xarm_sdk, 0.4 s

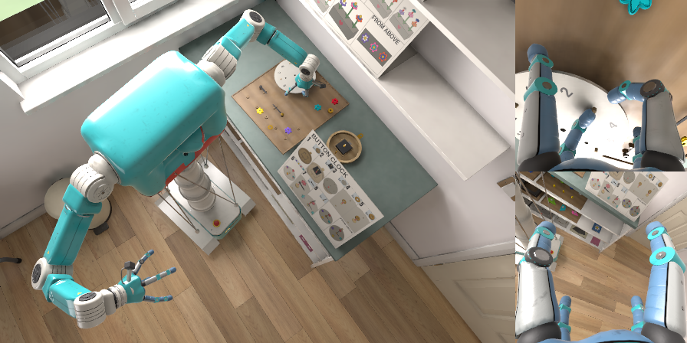R 355 -339 1234, 18 73 -66, 91 -38 -18, 126, tips 0 -73 123, 72 0 123, 0 72 123, -72 0 123. L 146 642 866, -7 3 -100, 88 -48 -8, 25, tips 0 19 111, 81 0 120, 0 -20 112, -77 0 121. Base. Camera 591 -180 2346, -21 24 -95, 74 67 1
right.set_servo_cartesian([355.4, -338.9, 1233.6, -165.1, -46.7, 56.0])
right.set_gripper_position(850)
right.move_thumb(0.0, -72.6, 123.2)
right.move_index(72.4, 0.0, 123.3)
right.move_middle(0.0, 72.4, 123.3)
right.move_ring(-72.4, 0.0, 123.3)
left.set_servo_cartesian([146.4, 642.3, 866.0, -175.6, 0.1, 61.5])
left.set_gripper_position(171)
left.move_thumb(0.0, 19.2, 111.2)
left.move_index(80.9, 0.0, 120.0)
left.move_middle(0.0, -19.5, 112.1)
left.move_ring(-76.6, 0.0, 121.4)
base.move(0.0, 0.0, 0.0)

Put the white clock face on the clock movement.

right.set_servo_cartesian([355.4, -338.9, 1233.6, -165.1, -46.7, 56.1])
right.move_thumb(0.0, -72.5, 123.2)
right.move_middle(0.0, 72.3, 123.3)
right.move_ring(-72.3, 0.0, 123.3)
left.set_servo_cartesian([193.7, 633.1, 893.1, -175.7, 0.2, 63.5])
left.set_gripper_position(71)
left.move_thumb(0.0, -1.3, 92.4)
left.move_index(84.9, 0.0, 117.2)
left.move_middle(0.0, 10.9, 83.6)
left.move_ring(-76.0, 0.0, 121.6)
